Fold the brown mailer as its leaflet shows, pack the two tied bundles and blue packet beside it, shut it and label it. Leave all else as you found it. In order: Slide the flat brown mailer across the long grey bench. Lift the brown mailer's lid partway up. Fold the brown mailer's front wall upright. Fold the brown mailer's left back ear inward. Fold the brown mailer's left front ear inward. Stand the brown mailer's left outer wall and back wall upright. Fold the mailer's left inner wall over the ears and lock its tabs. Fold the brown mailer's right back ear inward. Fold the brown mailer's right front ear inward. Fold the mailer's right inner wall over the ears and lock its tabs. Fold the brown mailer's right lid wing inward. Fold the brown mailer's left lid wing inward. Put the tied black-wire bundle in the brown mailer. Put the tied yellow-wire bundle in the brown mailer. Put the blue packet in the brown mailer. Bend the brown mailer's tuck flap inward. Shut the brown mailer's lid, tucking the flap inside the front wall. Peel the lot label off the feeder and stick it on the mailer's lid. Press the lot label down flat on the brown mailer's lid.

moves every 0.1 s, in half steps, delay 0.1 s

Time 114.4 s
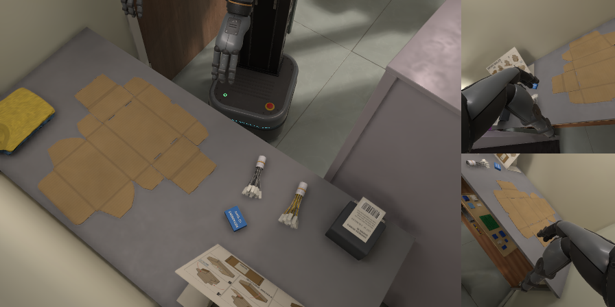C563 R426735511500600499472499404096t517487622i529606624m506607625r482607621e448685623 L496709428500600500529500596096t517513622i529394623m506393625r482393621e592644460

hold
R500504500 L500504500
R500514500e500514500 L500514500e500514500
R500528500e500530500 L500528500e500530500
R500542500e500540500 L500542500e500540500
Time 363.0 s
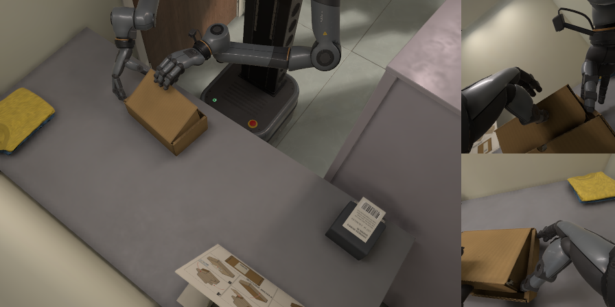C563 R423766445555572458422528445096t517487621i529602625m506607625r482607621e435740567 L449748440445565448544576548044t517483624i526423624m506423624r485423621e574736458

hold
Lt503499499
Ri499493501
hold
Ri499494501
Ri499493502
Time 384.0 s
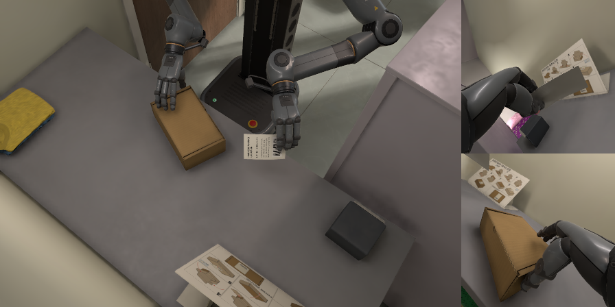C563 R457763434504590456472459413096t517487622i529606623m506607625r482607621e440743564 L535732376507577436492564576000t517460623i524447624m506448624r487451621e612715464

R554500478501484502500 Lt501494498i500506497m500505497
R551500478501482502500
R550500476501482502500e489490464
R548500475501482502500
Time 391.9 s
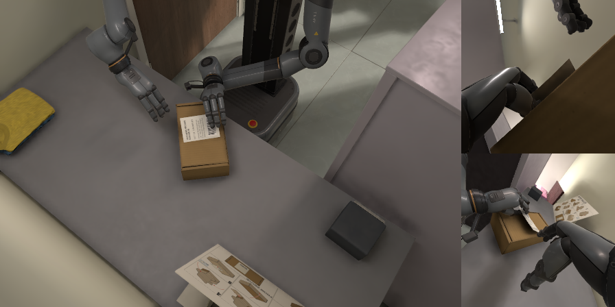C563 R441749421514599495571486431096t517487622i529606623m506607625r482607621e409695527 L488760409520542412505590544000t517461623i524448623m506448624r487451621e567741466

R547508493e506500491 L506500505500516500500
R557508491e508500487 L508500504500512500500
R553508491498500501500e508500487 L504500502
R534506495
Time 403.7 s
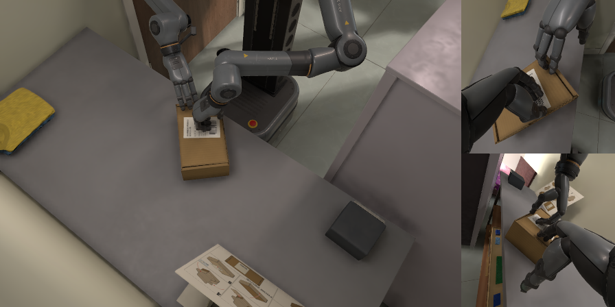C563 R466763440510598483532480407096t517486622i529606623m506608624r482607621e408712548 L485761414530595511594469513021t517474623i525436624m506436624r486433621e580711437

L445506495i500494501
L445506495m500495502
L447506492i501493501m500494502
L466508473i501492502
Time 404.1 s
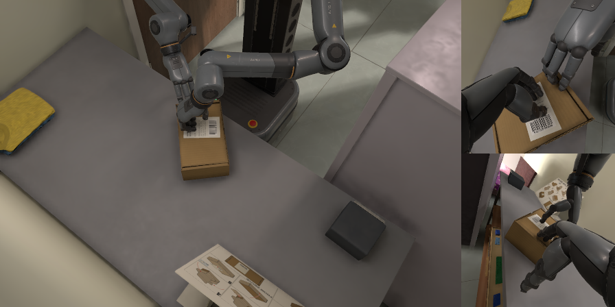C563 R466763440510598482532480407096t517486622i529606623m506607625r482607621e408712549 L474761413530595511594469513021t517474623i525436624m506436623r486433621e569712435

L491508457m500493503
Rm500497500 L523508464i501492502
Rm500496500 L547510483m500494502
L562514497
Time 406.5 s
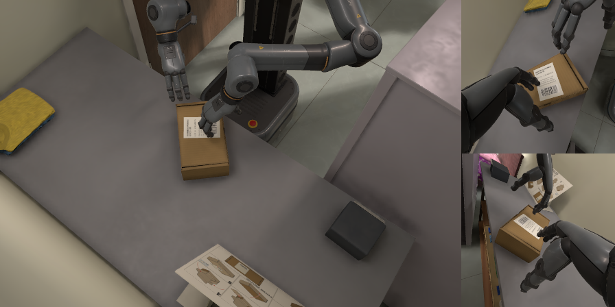C563 R461750441508599491512490401096t517487622i529606623m506606625r482607621e406707547 L495748406525596513590472534090t517506624i528400625m506399625r483400622e589704437

R474466504513534501500 L503470483492464503500i500495499
R475466506513534501500e495482484 L503468483492464503500
R474466504513534501500 L503470483494464505500
R472468503513532501500 L504474485495468504500
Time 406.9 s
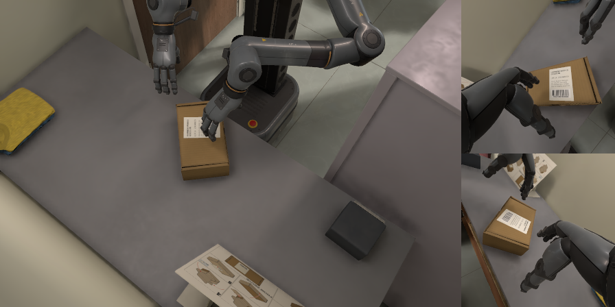C563 R455742443507600500484501401096t517487622i529606623m506607625r482607621e405704543 L495740401517597514576478562096t517513622i529394623m506393624r482393621e590703437

R474466502513532501500 L503484490497482502500
R477470502512530499500 L500494497498494501500
R487482502507518500500
hold
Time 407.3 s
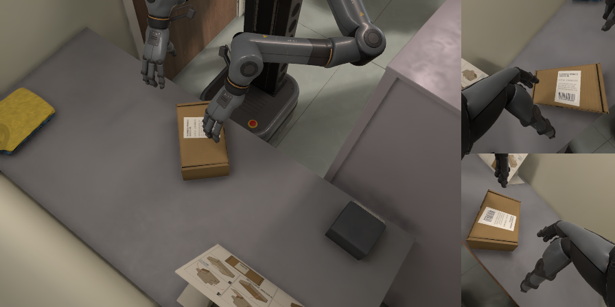C563 R451736443509599506465508407096t517487622i529606623m506607625r482607621e405702540 L495738400515598515570479568096t517513622i529394623m506393624r482393621e591703437

hold
R500500500
hold
hold
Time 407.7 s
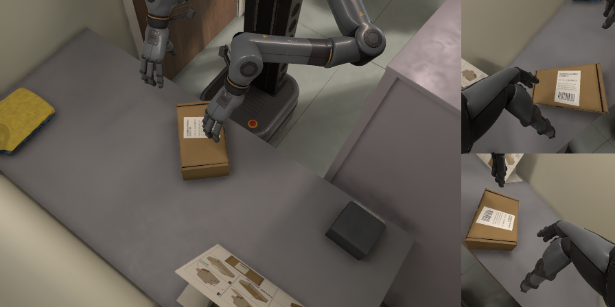C563 R451736443508599506465509407096t517487622i529606623m506607625r482607621e405701539 L495738400515598515570479568096t517513622i529394623m506393624r482393621e590703437

hold
hold
hold
hold
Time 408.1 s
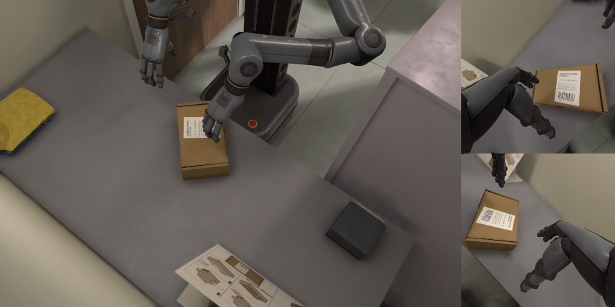C563 R451736443508599506465509407096t517487622i529606623m506607625r482607621e405701539 L495738400515598515570479568096t517513622i529394623m506393624r482393621e590703437

hold
hold
hold
hold
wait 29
done
